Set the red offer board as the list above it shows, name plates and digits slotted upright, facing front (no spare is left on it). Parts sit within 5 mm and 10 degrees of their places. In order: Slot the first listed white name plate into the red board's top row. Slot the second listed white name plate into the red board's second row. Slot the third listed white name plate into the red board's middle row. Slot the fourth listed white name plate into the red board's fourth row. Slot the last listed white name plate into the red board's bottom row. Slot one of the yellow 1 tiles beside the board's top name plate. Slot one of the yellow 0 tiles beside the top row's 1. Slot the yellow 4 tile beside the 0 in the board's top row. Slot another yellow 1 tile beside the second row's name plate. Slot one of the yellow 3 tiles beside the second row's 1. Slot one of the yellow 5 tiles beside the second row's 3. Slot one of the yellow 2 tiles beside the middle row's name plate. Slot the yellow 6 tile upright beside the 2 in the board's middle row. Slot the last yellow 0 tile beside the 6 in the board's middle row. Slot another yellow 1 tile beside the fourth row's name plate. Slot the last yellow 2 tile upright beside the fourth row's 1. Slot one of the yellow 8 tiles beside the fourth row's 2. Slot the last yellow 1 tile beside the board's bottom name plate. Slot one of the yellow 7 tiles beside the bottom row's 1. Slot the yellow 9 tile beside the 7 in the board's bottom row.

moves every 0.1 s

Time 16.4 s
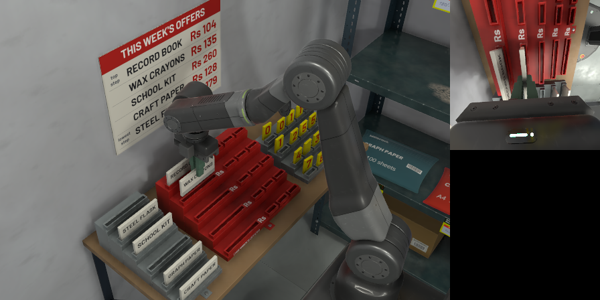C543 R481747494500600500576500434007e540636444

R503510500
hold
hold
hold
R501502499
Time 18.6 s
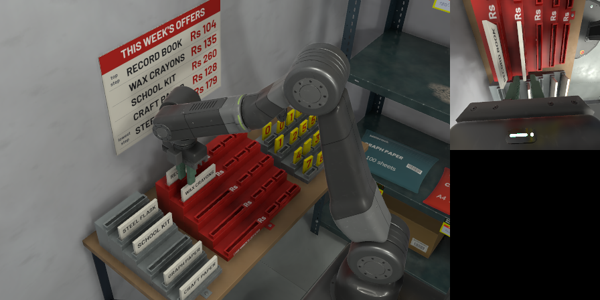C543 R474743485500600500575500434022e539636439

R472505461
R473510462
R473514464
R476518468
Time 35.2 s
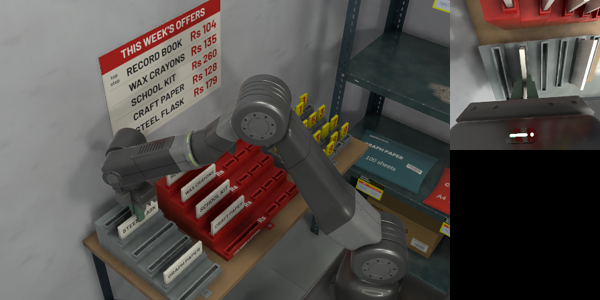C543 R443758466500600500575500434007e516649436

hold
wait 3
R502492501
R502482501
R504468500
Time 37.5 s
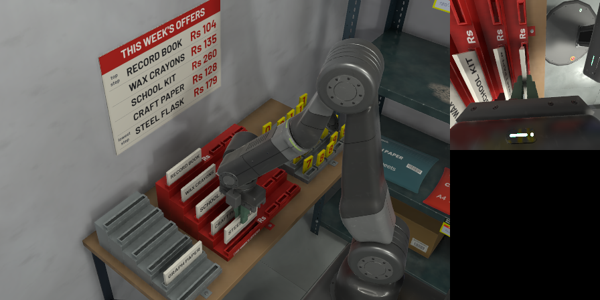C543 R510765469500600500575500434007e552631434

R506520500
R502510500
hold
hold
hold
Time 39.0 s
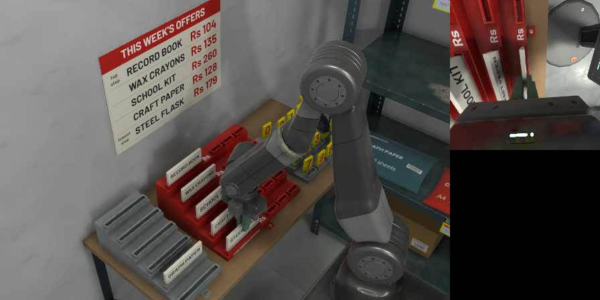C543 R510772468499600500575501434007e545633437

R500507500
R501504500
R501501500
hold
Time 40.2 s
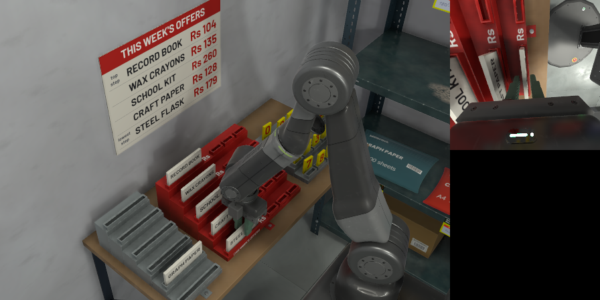C543 R510774469500600500575500434022e543634438

hold
hold
R500491499
R501482502
R506474512
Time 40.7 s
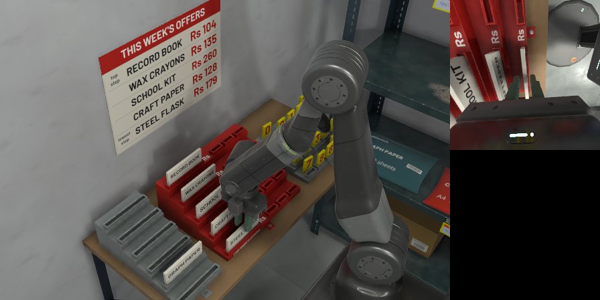C543 R510770469500600500575500434022e547633437

R511469524
R515472536500501500500
R519479544
R520485548
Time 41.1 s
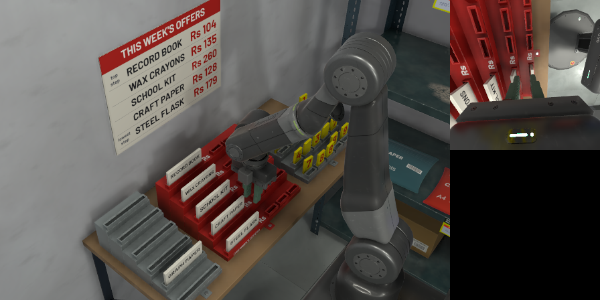C543 R518758486499600500575501434022e557630439

R521487550500501499500
R521489550
R521490550
R521492550501501500500
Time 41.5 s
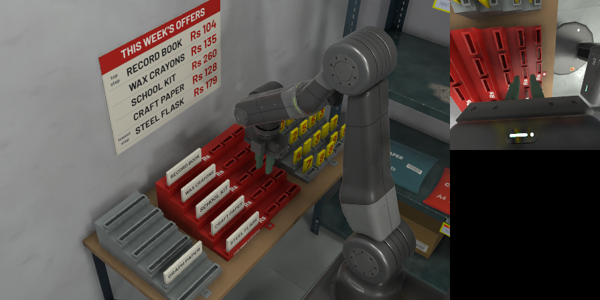C543 R527753508500600499574500433022e559631447

R521493550
R521493550500501500500
R521494550500501499500
R521495550501501499500
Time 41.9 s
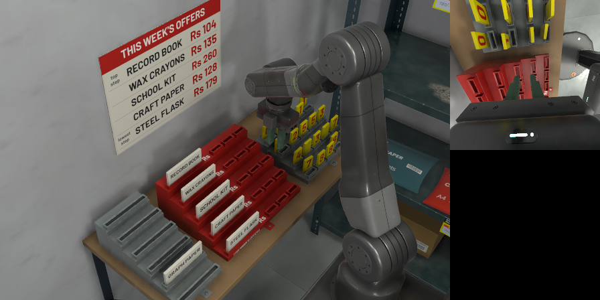C543 R535751527500600499573500432022e559635459

R521495550501501500500
R522495550501501500500
R522496549501501500500
R521497549500501500500
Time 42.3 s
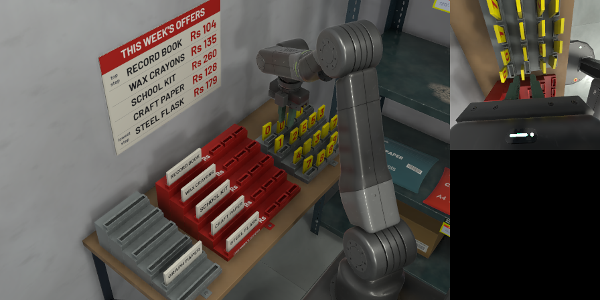C543 R546749552499600499572500430022e560641473

R521498549500502500500
R521499550
R521500549
R520502549501501500500
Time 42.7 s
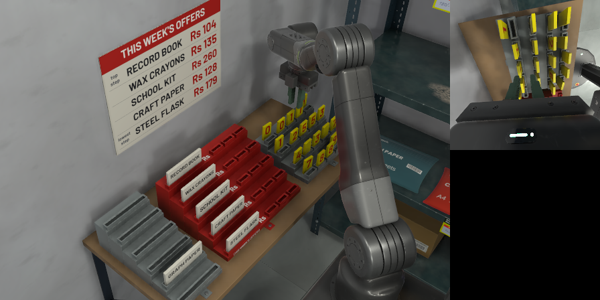C543 R554749572499600499571500429022e562650489

R520503548
R520507546
R519510542
R513512529
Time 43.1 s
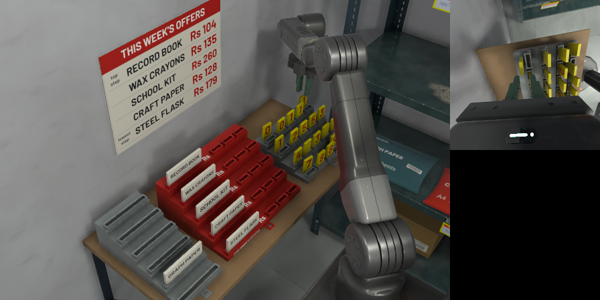C543 R564753594499600499570500429022e565665504

R506511515
R502506505
hold
hold
hold
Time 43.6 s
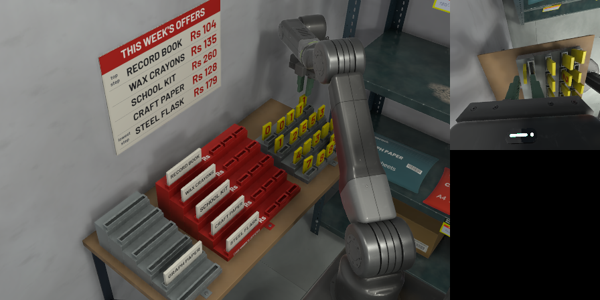C543 R565755597499600500570500429022e565669508

hold
hold
R499499498
R499499497
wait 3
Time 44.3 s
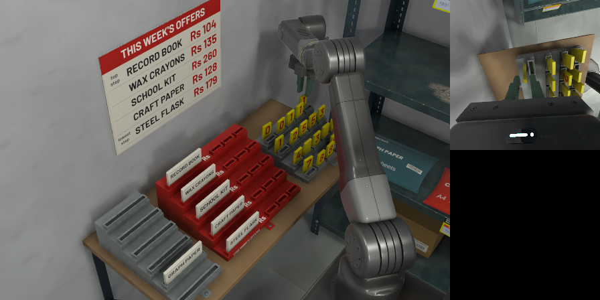C543 R564755596499600500570500429022e565669508

R501507499500502499500
R501514499500503499500
R500516499
R500512499501501500500
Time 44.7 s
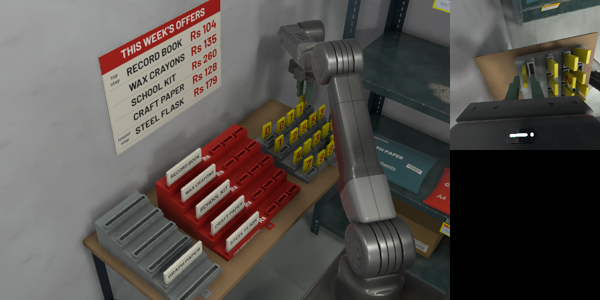C543 R565761596500600499568499427022e565671509

hold
R500500498
R500499498
R500499499500500500478
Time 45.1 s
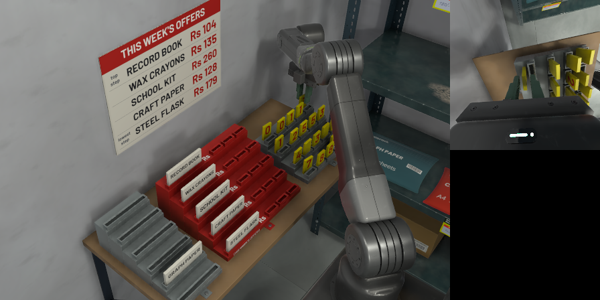C543 R564762596500600500568500426022e565671509

hold
hold
hold
hold
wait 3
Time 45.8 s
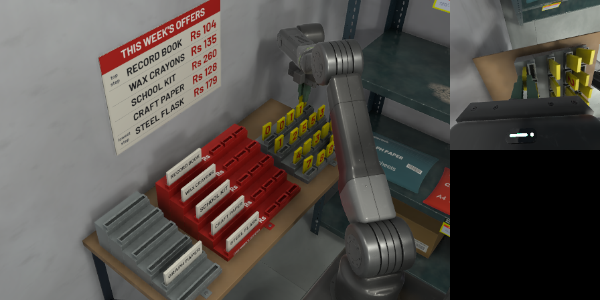C543 R564762596500600500568500426007e565671509

R500492498
R498483496
R490473489
R481468480
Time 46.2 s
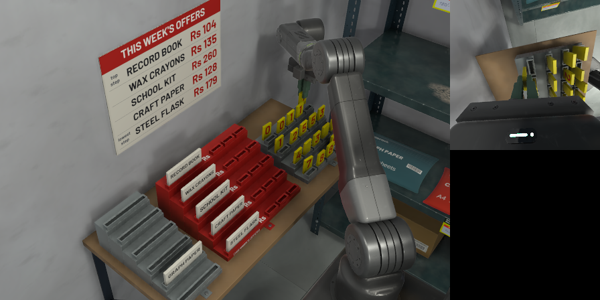C543 R563756595500600500568500426007e564668506

R473470472500499500500
R468476467500498500500
R465481464
R464484463499498500500
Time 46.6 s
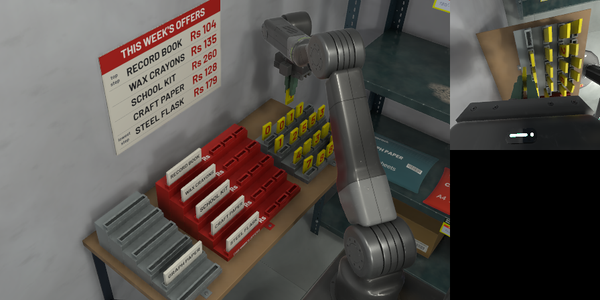C543 R549745581500600501569500428007e559656494

R464487463
R464490463500498500500
R463491462500498500500
R463492462500498500500
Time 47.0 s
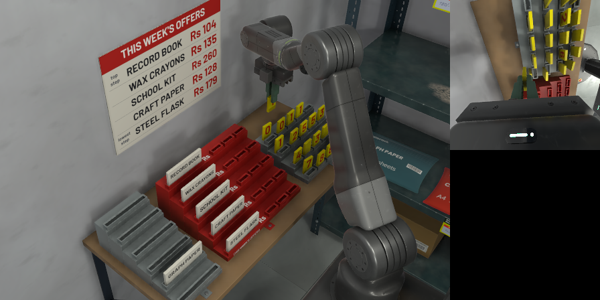C543 R533741566501600500571500430007e554648482

R463493462
R463494462500498501500
R463496462
R463497462499498500500
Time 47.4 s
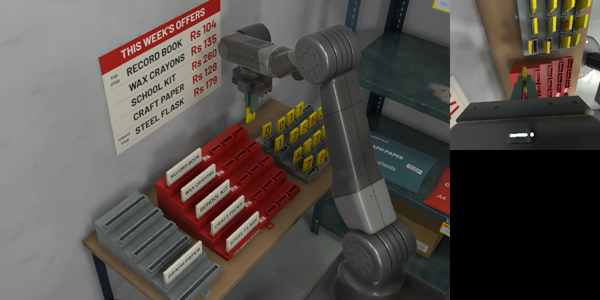C543 R518739552500600501573500431007e549643471

R463498461499498500500
R463500462500498500500
R465502463
R468503467
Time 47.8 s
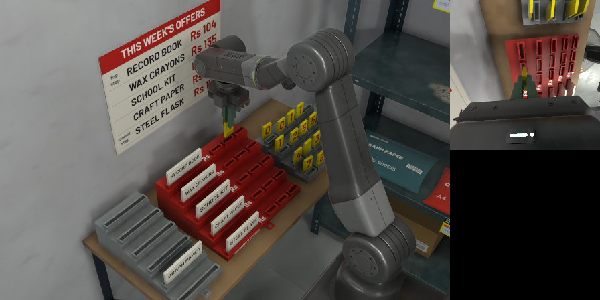C543 R500739534501600501575500434007e544641462

R477505476
R486506486
R495504493
hold
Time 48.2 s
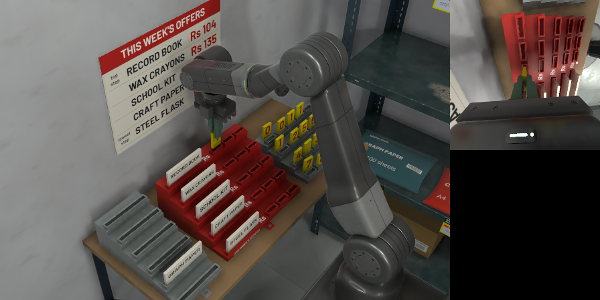C543 R493741526501600500575500434007e541641460

hold
hold
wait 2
R501500500
hold
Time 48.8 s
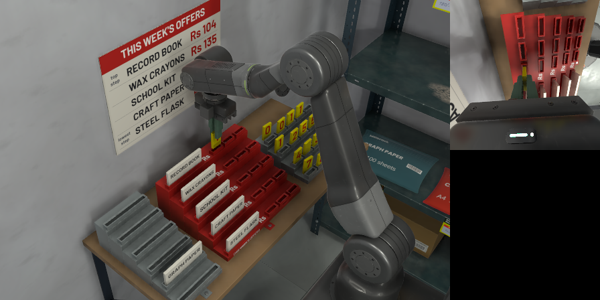C543 R493741527501600500575500434007e541641460

hold
hold
R501503500500499501500
R500507500500498501500
R500510499
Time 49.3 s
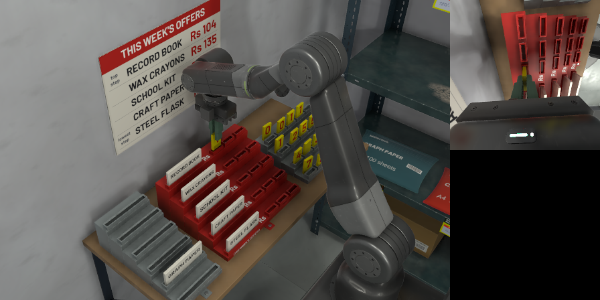C543 R493744527500600500576500435007e541641460

R500510499
R501507499
R501503500
hold
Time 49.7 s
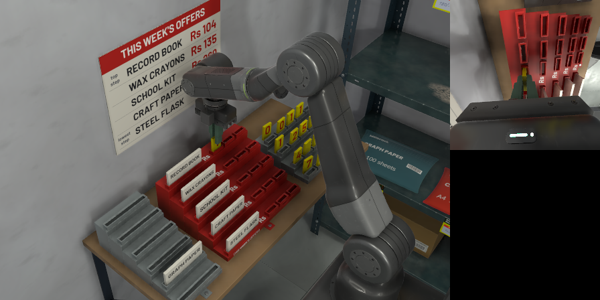C543 R493746527500600500576500435007e540642461

R501500499
hold
hold
R500499499500500500515
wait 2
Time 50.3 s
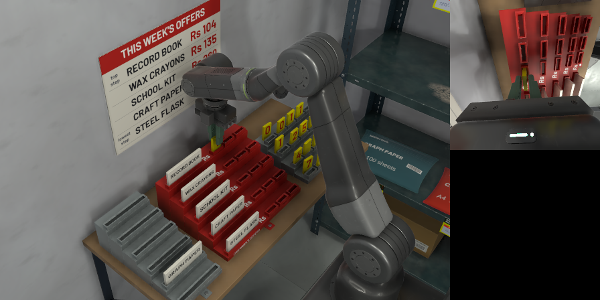C543 R493746527500600500576500435015e540642461

hold
hold
hold
R501492500
R503483501
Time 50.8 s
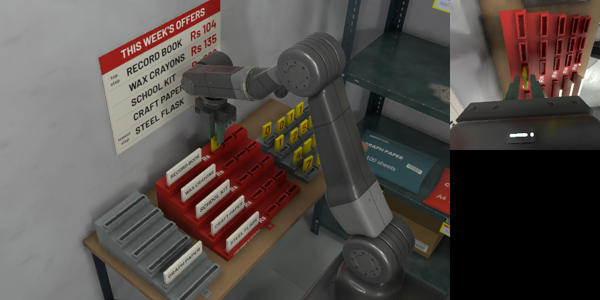C543 R493744527500600500576500435022e540642461

R511474508
R520472516500501500500
R531483525500502500500
R538498531500502500500
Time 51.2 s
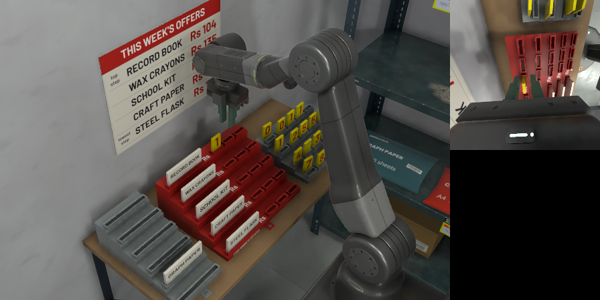C543 R503736535500600500575500433022e546640461

R541510532500502500500
R540516531500502500500
R538520530500502500500
R536523530501502500500
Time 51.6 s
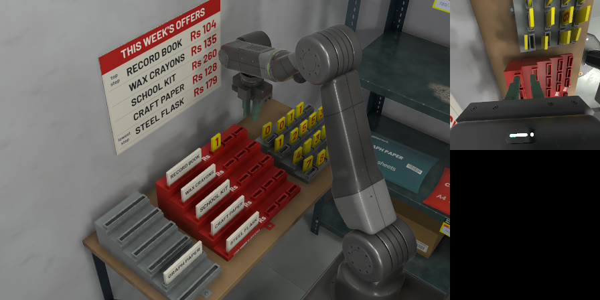C543 R520744549499600499573500431022e550642471

R534526528501502500500
R531526524501502500500
R521522516
R511515508500501499500
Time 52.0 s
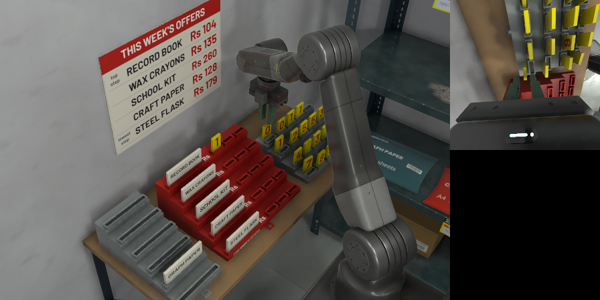C543 R531754558499600500571501430022e552648481

R504507502
hold
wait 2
R500499499
hold
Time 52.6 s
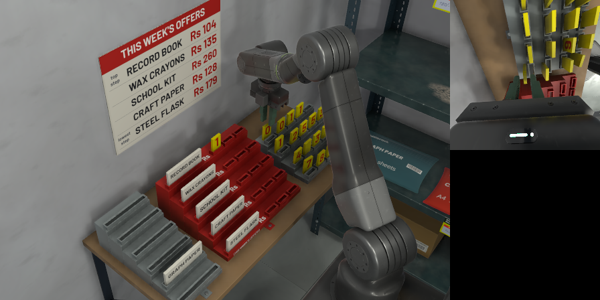C543 R532756559500600500571500429022e552649482

R500503499
R500510499500501500500
R500515499501502500500
R500514499
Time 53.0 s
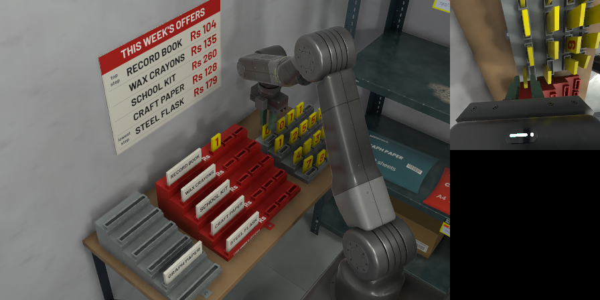C543 R532760559500600500569500428022e551650484

R500509498
hold
hold
R501499499500500500478
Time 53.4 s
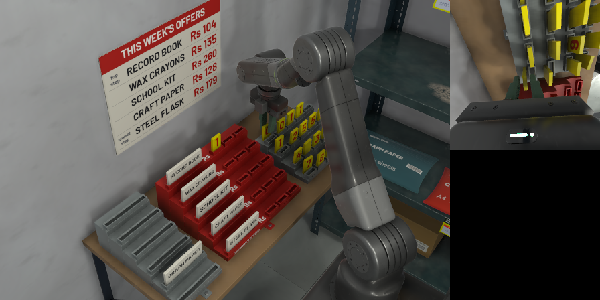C543 R532762559500600500569500428022e551651485

hold
hold
hold
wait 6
R499499498
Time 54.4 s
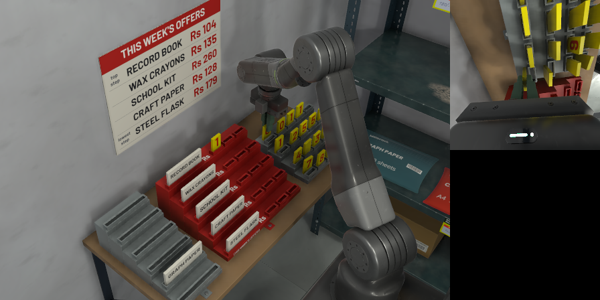C543 R532762559500600500569500428007e551651485

hold
hold
hold
R501493499
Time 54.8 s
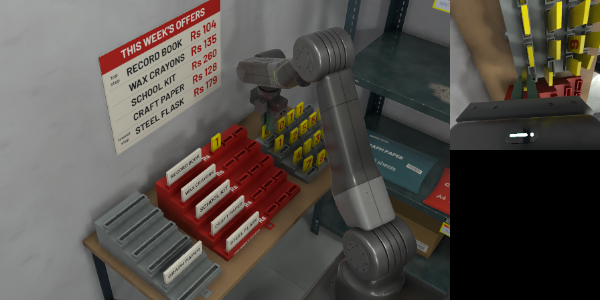C543 R532762559500600500569500428007e551651485

R500485498
R496473496
R491465492500499500500
R483462486500498500500
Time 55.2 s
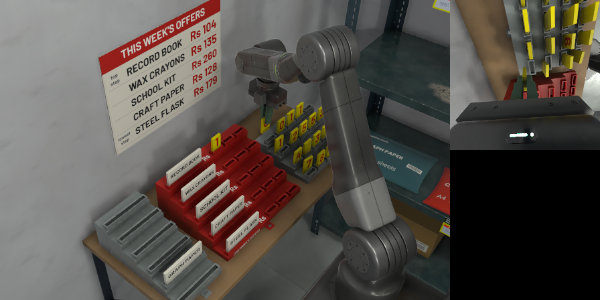C543 R530752557500600500570500428007e552647480

R476465481500497500500
R470470477500497500500
R467475474499497500500
R465481472499497500500
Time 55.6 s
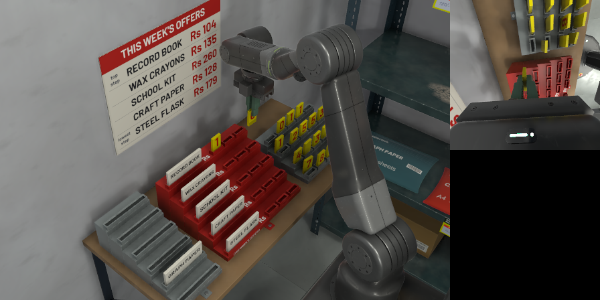C543 R518739548500600500573500432007e550642470

R465487472500498501500
R467498474500498501500
R471508478500498500500
R482514486500498500500
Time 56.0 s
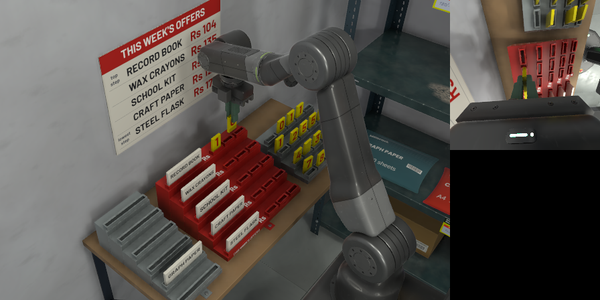C543 R503738538500600500575500434007e545641464

R493513493
R499507498
hold
hold
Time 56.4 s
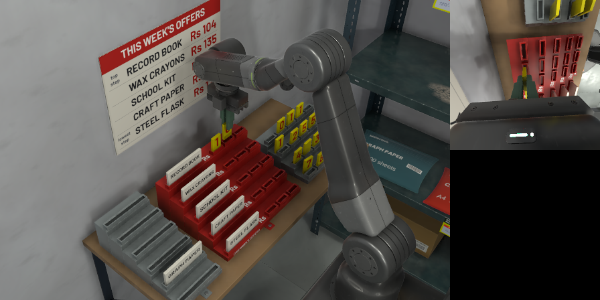C543 R501741536500600500576500435007e544642465

R501499499
R501500499
R502503500
R502507500500501500500
R502509500
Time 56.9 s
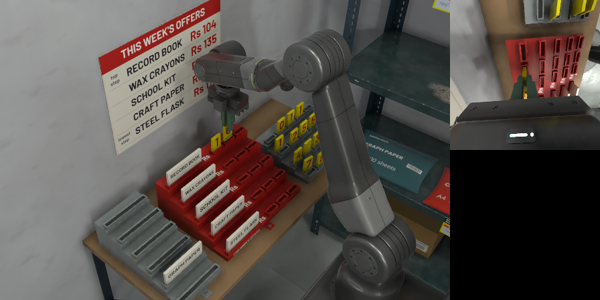C543 R501744536500600500575500434007e544642465

R501510499
R501507499
R500503499500500500515
R501501499
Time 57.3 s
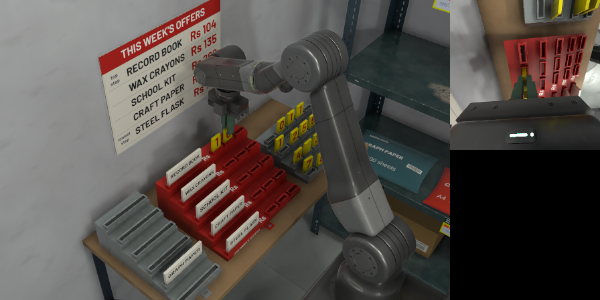C543 R501746536500600500575500434007e543643466

hold
hold
hold
hold
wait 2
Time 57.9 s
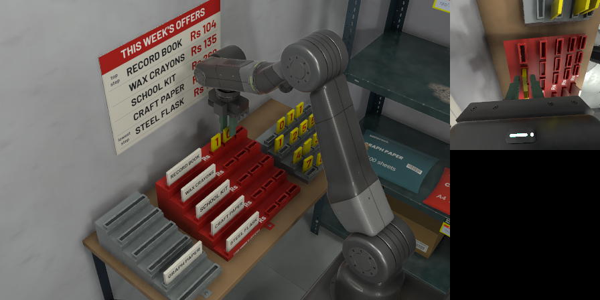C543 R502747536500600500575500434022e543643466

R500492499
R501484499
R507476500
R515474500
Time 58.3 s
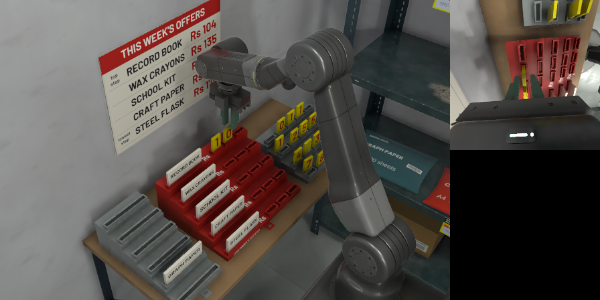C543 R503739537500600500575500434022e545641464

R529487500
R542505501
R547516502
R547520501
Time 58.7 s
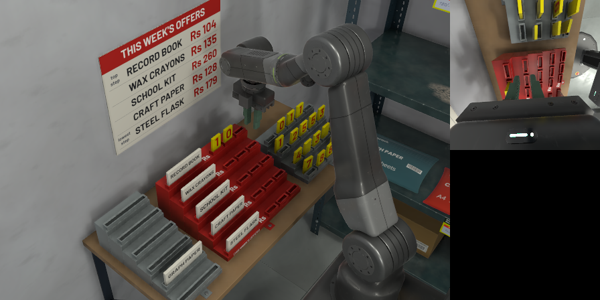C543 R521742537500600500575500434022e553638463

R546521501
R545522501
R544524501
R543525500500499500500
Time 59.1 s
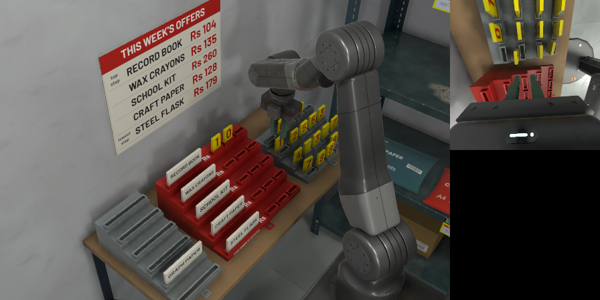C543 R541752538499600500575500434022e559637466

R541525500
R536524500
R524520500
R513514500
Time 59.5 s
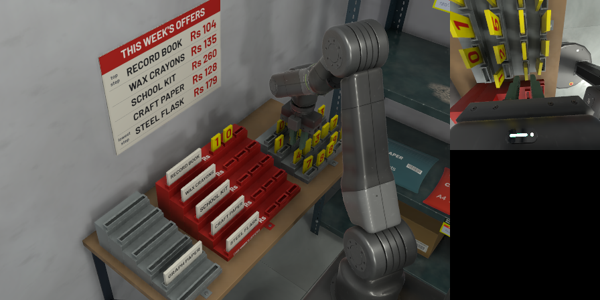C543 R554762538499600500576500435022e563639471

R505507499
hold
hold
hold
hold
